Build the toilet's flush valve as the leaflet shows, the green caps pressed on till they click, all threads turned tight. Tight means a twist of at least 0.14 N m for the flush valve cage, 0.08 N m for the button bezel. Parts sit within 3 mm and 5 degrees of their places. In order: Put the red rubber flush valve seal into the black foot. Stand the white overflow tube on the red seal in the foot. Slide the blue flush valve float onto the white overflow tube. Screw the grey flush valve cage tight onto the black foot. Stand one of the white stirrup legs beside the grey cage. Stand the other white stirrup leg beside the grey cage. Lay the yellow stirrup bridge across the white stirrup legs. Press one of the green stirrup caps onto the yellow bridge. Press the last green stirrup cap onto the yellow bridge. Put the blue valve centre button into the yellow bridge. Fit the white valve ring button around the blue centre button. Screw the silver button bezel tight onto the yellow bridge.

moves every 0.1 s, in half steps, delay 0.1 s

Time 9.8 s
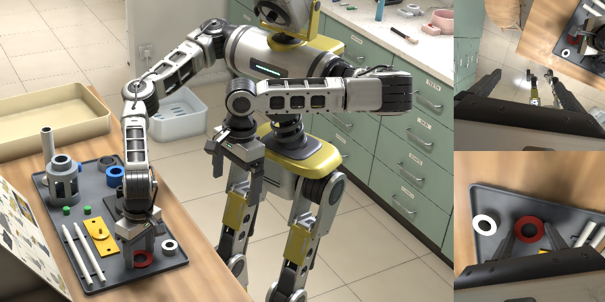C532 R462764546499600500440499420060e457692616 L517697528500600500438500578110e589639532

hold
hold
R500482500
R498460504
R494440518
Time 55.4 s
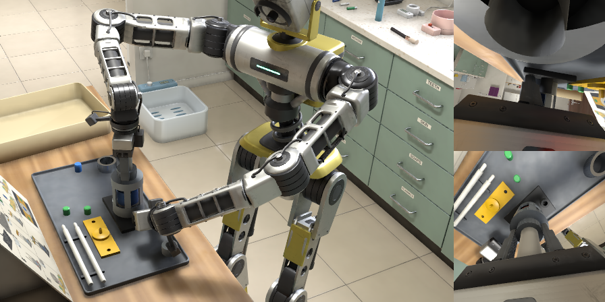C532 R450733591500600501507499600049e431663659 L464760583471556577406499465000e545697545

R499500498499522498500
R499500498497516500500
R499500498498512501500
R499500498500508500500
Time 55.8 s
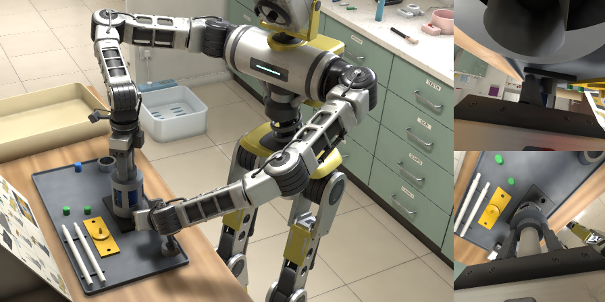C532 R450733591500600500519500598049e431663659 L464760583471556577406499465000e545697545

hold
hold
R499500498500502500513
hold
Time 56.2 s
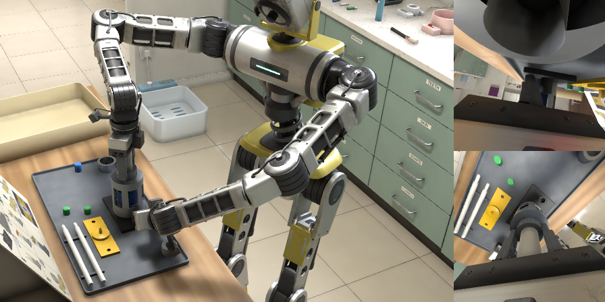C532 R450733591500600500520500598056e431663659 L464760583471556577406499465000e545697545

hold
R498502501500502500500
hold
hold
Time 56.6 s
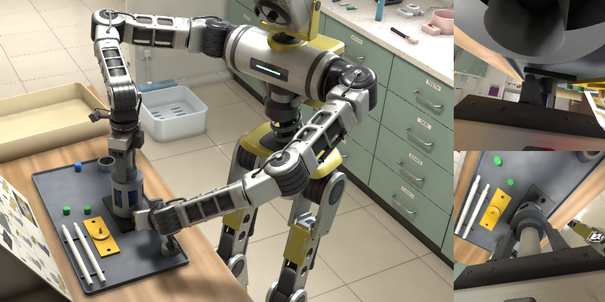C532 R450733591500600500521500598062e431663659 L464760583471556577406499465000e545697545

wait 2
R500480500 L509494483
R500454500e504472505 L517474466496502498500
R500430497 L526452456487514503500
R500418500 L540444453477526506500
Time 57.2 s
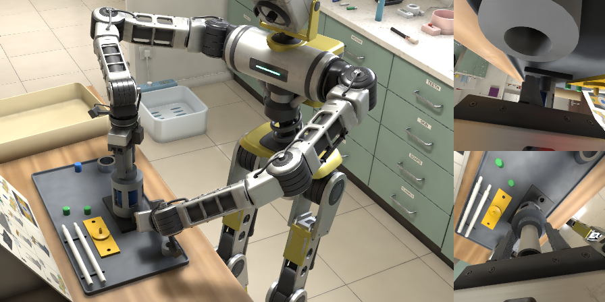C532 R450727591500600500521500598062e432658660 L467756578472558576406499467000e548692541

R497420500 L551438455468538508500
R492430499499502498500 L556434458459548509500
R468446495498506497500 L559430461455552510500
R440464489498508497500 L561430464455552510500e523402484
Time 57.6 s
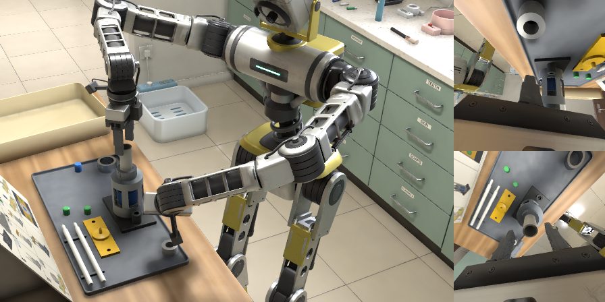C532 R448710591501600499522501598062e433653662 L478742568489576564401487499000e553674534

R419488478495512494500 L561430464456554509500e527402492
R413516467493518491460 L561428464456554509500e535408496
R422552457489530486460 L560428466457552511500e540414499
R439580449485540481469 L559428468457550511500e544418504
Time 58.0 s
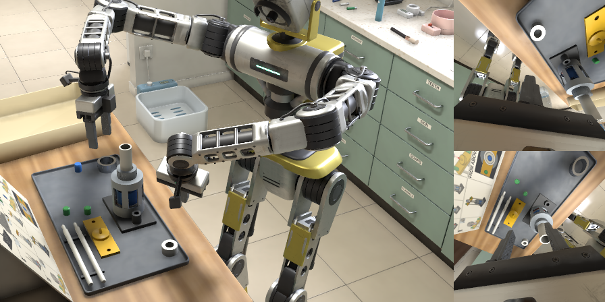C532 R431710585507600494534503594035e432657660 L491726560502593536410486542000e560653533

R461600444481548476500 L556430471459548509500e547422508
R478610443479554473500 L550436473463544509500
R490612442478560472500 L537452479471536505500
R497610444478560472500 L523470487478526505500
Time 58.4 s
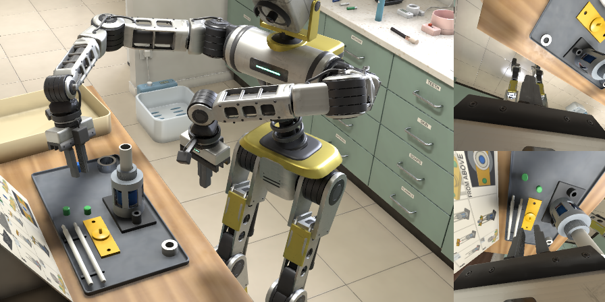C532 R423731574520595476567505575020e431671655 L503712554502600506431497573000e570639534

R498602456481550476500 L511486494
R498590471485536481500
R500570484490522490500 L500500500500500500500
R501550494495510497500
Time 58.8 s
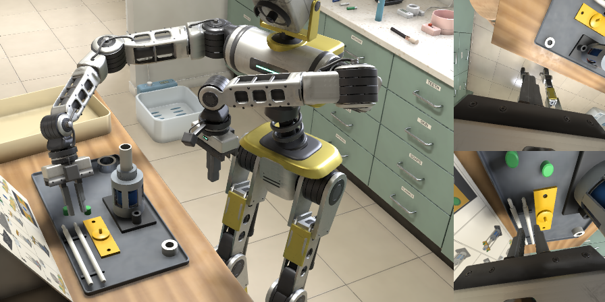C532 R422752565524587457587500549020e432683654 L505709553501600499438501578000e572638535

R502524499
R502508499
hold
hold
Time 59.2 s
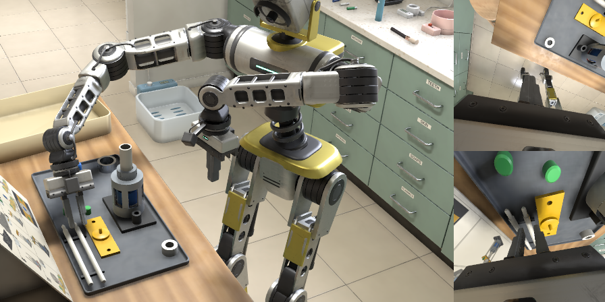C532 R423756565523586455589500546020e433685653 L505709553501600499438501578000e572638535

hold
hold
R501500502
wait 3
R500512503
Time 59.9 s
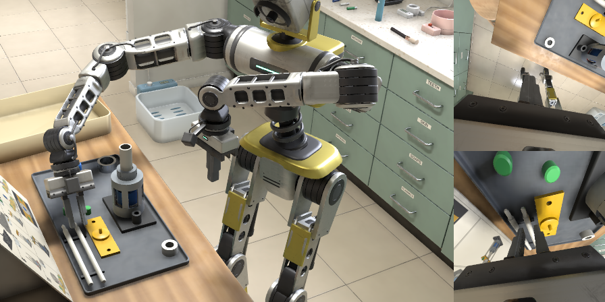C532 R423756565523586456589500546020e433684653 L505709553501600499438501578000e572638535

R498526504
R498532501
R500528500
R500516500
